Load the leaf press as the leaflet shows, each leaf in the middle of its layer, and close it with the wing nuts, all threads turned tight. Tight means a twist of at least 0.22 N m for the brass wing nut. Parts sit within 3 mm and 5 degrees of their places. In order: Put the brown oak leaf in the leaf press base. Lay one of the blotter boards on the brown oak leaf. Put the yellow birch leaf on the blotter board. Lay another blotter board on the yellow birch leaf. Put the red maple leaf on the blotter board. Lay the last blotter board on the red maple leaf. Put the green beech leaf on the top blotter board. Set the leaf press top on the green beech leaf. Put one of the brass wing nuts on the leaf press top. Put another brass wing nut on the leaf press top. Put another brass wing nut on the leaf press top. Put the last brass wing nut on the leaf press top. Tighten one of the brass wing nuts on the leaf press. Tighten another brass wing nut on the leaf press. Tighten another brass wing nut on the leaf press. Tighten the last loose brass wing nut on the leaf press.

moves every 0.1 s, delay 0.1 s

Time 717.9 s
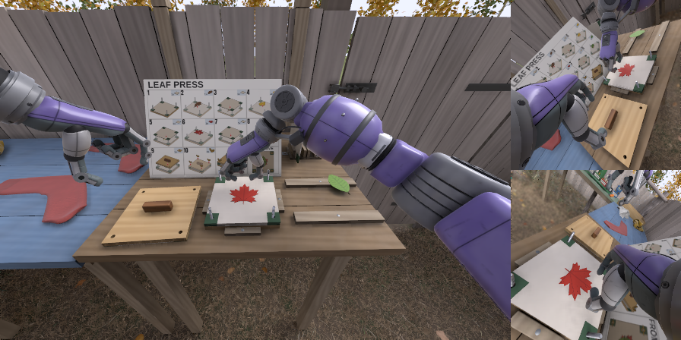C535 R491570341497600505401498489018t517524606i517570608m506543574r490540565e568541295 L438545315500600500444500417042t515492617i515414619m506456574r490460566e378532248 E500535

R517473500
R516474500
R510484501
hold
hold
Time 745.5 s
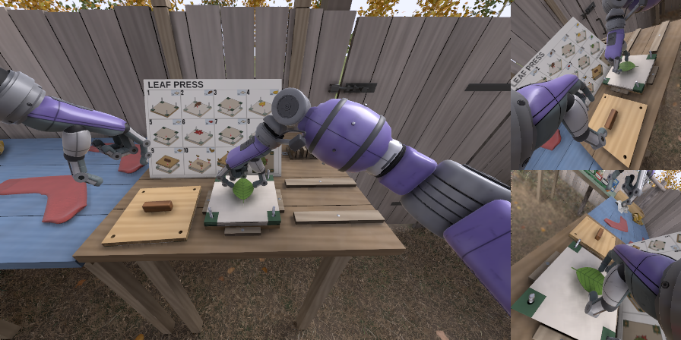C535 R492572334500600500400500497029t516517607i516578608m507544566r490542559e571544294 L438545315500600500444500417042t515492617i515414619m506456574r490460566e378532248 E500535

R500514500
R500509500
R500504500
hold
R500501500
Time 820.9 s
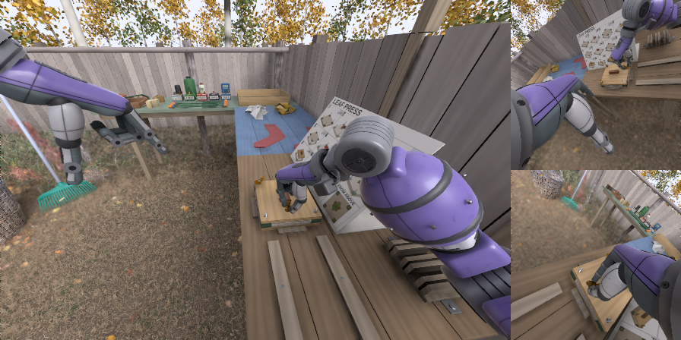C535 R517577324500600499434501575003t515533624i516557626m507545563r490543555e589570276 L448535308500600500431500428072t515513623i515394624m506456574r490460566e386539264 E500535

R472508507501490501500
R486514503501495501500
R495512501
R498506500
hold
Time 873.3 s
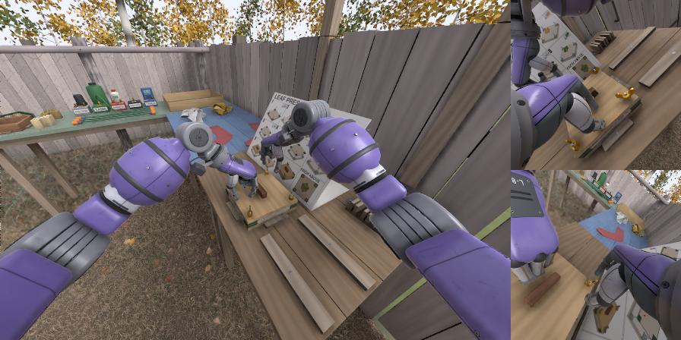C535 R512579372498600502438497579028t515517624i515577625m506543574r490540566e564559293 L491588344501600501404501474013t516473624i515433625m506456574r490460566e423564287 E500535

R498501504
Lt500502501
hold
hold
R498508499
R495516497
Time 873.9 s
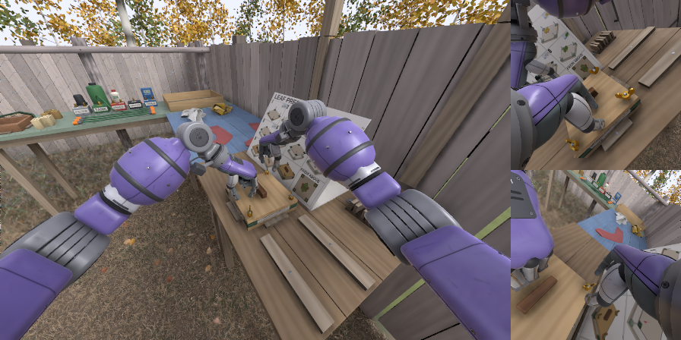C535 R511579373498600503438496579028t515517624i515577625m506543574r490540566e562558294 L491588344500600501403500474013t515473624i515433625m506456574r490460566e423564287 E500535

R496519498 Lt500503500
R500516501
R509510506
R517504509 Lt500503501
R521501504
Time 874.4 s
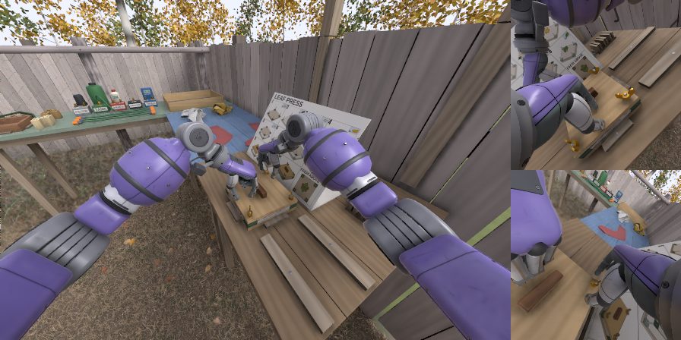C535 R510586373498600503438497579028t515517624i515577625m506543574r490540566e562562293 L491588344500600501403501474013t515473624i515433625m506456574r490460566e423564287 E500535

R521501494e520503494 Li500499500
R516502484i500498500
R506501479i500496500
R494501480 Lt500504501
R485501484i500493499
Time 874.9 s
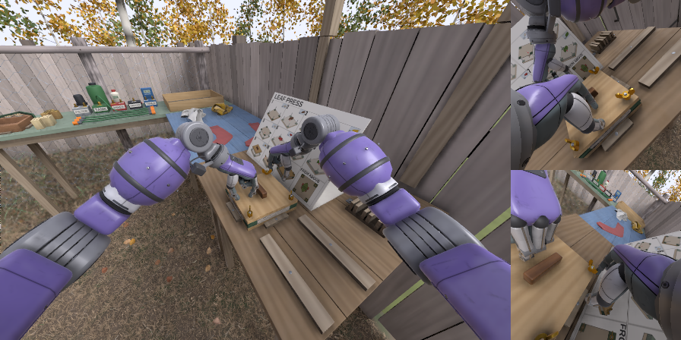C535 R519586370497600503438496579029t515517624i515580626m506543574r490540566e571564289 L491588344500600501404500474013t515473624i515433625m506456574r490460566e423564287 E500535

R478501494 Li500499501
R475501504i501496500
R481501515i501500500
R490502522
R503501523i500504501 Lt499504501
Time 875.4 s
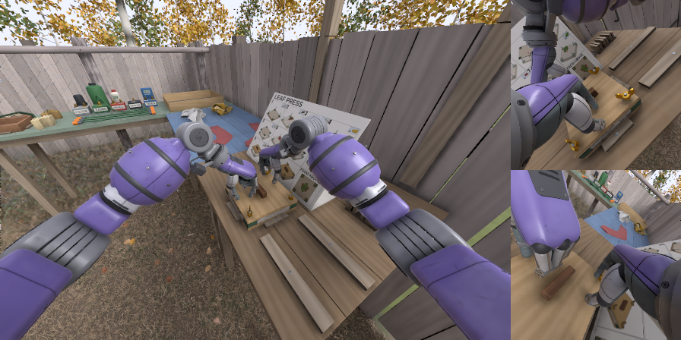C535 R510586367498600503438497579024t515517624i515570625m506543574r490540566e566565291 L491588344500600501404501474013t515473624i515433625m506456574r490460566e423564287 E500535

R514501519i500506501
R521500510i500506501
R523501499i499505500
R519501488 Lt499505501
R511502481i499499500 Li500498500
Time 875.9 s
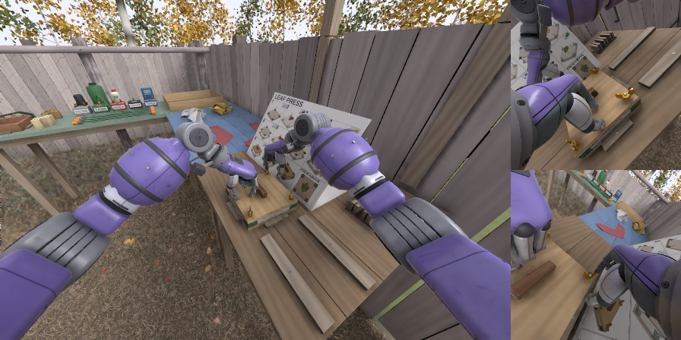C535 R515586374497600502438496578028t515518624i516578626m506543574r490540566e566561292 L491588344501600501404501474013t515473624i515433626m506456574r490460566e423564287 E500535

R499501479i499496500
R489501482i500494500
R480502490i501492500
R475502499i502493500
R477501509i502496500 Lt499505501
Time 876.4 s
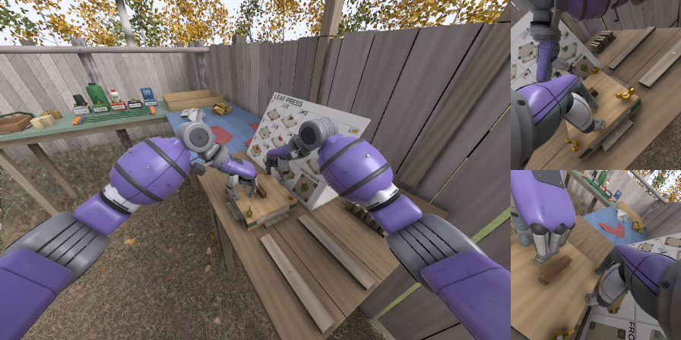C535 R515586365498600503439496579028t515517624i513577625m506543574r490540566e570566289 L491588344500600501404500474013t515474624i515433625m506456574r490460566e423564287 E500535

R485501519
R498501523
R508501522i500504500
R518501514i500505500
R522501505i499506500 Lt499506501
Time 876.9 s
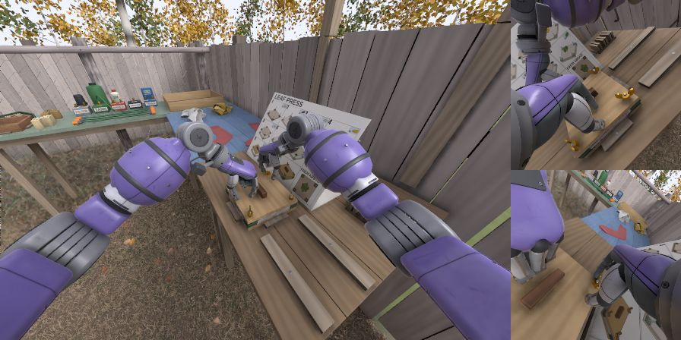C535 R511587373498600502438497578025t515517624i516571625m506543574r490540566e562562293 L491588344500600501404500474013t515473624i515433625m506456574r490460566e423564287 E500535

R521501493i499504500
R515501484i499501500
R505501479i499497500
R494501480e512508492
R483501486i500493500 Lt499506501
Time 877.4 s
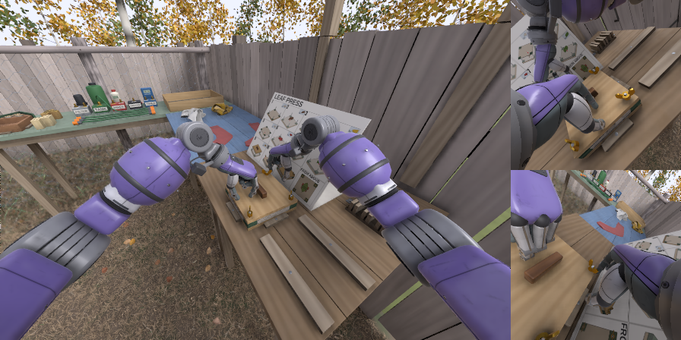C535 R519587368498600503438496579030t515517624i514582625m506543574r490540566e570565289 L491588344500600501404500474013t515473624i515433625m506456574r490460566e423564287 E500535

R477501494i502492500
R475502505i502493500 Li499498501
R481502516i502498500
R492501522i501502500
R503501523i500504500
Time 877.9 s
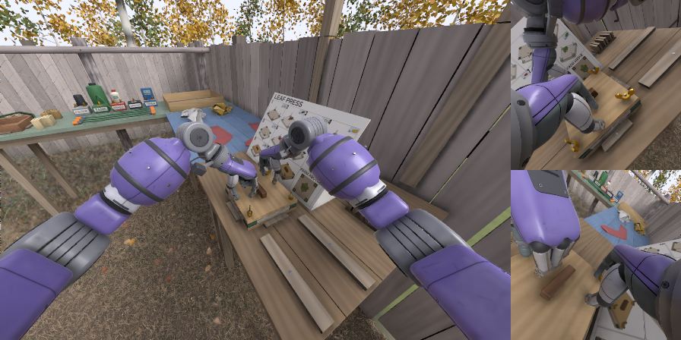C535 R510587368498600503439496579025t515517624i516570625m506543574r490540566e566565291 L491588344500600501404501474014t515474624i515433626m506456574r490460566e423564287 E500535

R514501518i499505500
R521500510i499506500
R523501498
R520501488i499502500
R510502481
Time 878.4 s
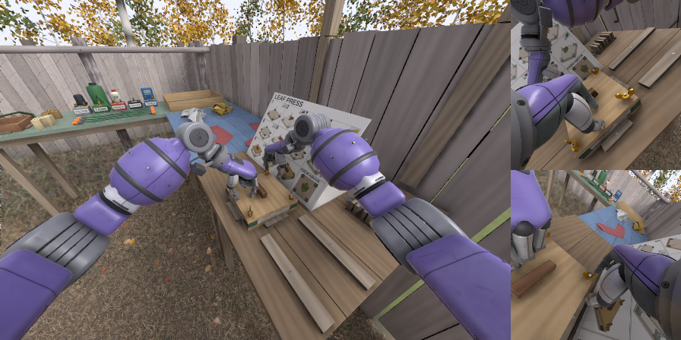C535 R515587374497600503438496578028t515518624i516577625m506543574r490540566e566562292 L491588344501600501403501474014t515474624i515433626m506456574r490460566e423564287 E500535

R499502478i499497500 Li500498500
R487502482i500495500
R480501490i501493501
R476501500i502493501 Li499497500
R477502510 Lt500505501
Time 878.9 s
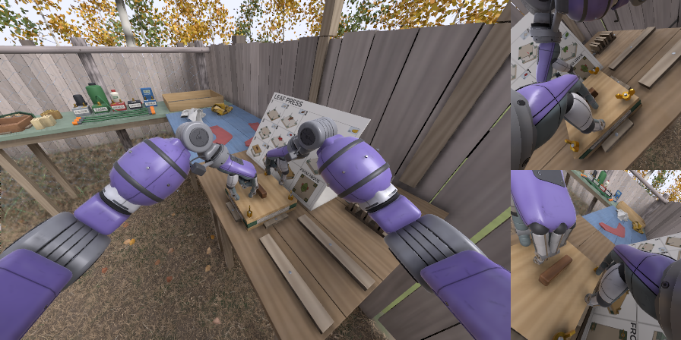C535 R515587365498600503439496579028t515517624i513577625m506543574r490540566e570567289 L491588344500600501404500474014t515474624i515433625m506456574r490460566e422564287 E500535

R487502519
R497501523i500503500
R507501518i500504500
R513501511i499505500
R514501505i499506500
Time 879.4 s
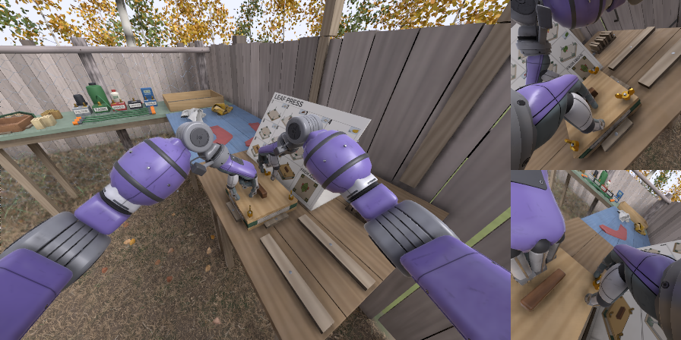C535 R511587373498600502438497578025t515517624i516572625m506543574r490540566e562562293 L491588344500600501403500474014t515473624i515432625m506456574r490460566e423564287 E500535

R511501501i499505500
R507501500 Li500499500
Ri499500500 Lt501507501
Ri499498500
Lt500507501
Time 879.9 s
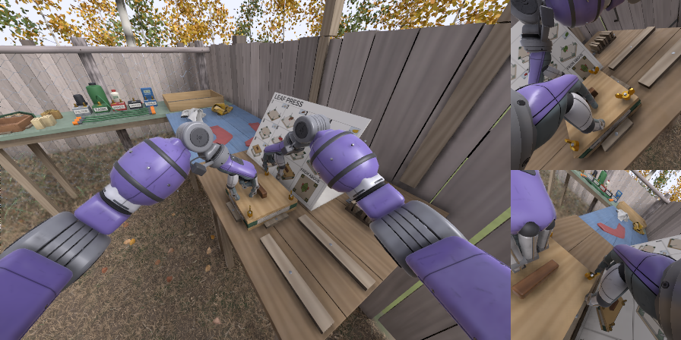C535 R515587373497600503438496578029t515518624i516579626m506543574r490540566e565562292 L491588344500600501403500474014t515473624i515432625m506456574r490460566e423564287 E500535

Ri499497499 Li500500501
Ri499496499
hold
R504501500i499496500
R508500498i500496500
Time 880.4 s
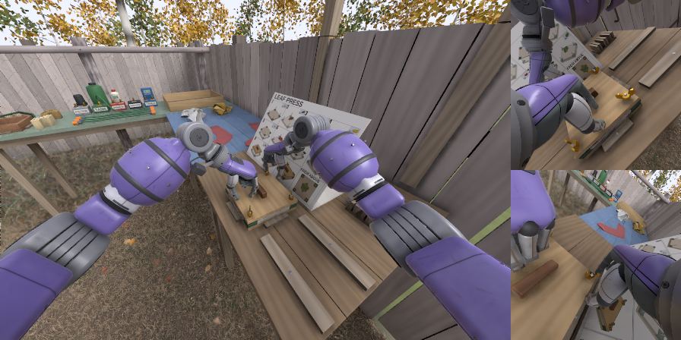C535 R515587373498600503438496578028t515517624i515578625m506543574r490540566e565562292 L491588344501600501403501474015t515475624i515433626m506456574r490460566e423564287 E500535

R509500496i500495500 Li499499500
R508501495
Ri500493499 Lt499505501
hold
Ri501491499 Lt500504501
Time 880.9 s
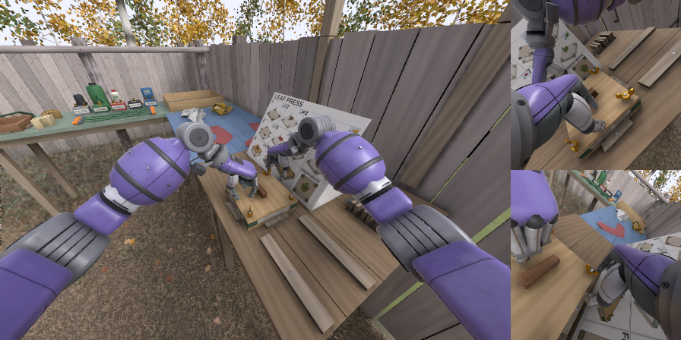C535 R517587372497600503438496578029t515517624i514580626m506543574r490540566e568563291 L491588344501600501403501474015t515475624i515433626m506456574r490460566e423564287 E500535

hold
R502501499i501490499
R503501496
R503501492i501489499
R502501490 Lt500503501
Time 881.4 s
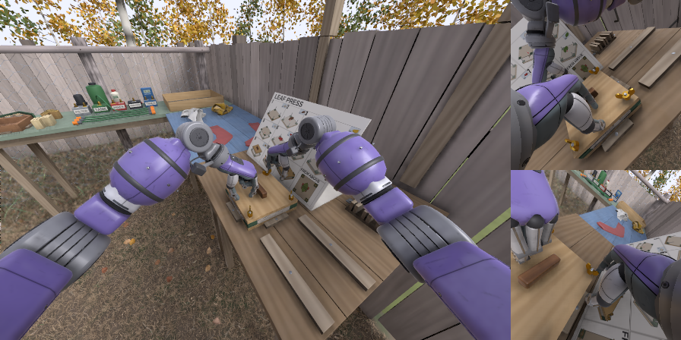C535 R518587371497600503438496579029t515517624i514579625m506543574r490540566e568564290 L491588344500600501403501474015t515475624i515432626m506456574r490460566e423564287 E500535

R501501491i502487499
R500501493i502486499
Ri503484498
Ri503483498 Li501500500
Ri503482498
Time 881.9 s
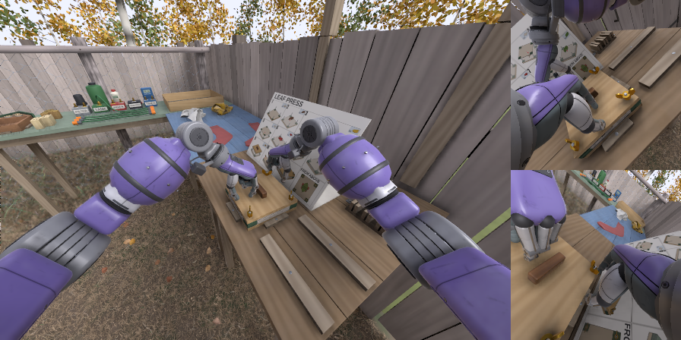C535 R518587369498600503439496579030t515517624i513582626m506543574r490540566e570565289 L491588344500600501403500474015t515475625i515432625m506456574r490460566e423564287 E500535

Ri504481498
R499502495i504480497 Lt499502501
R498502492i504479497 Li499500500
R497502490i504479497
R496501490i504478496
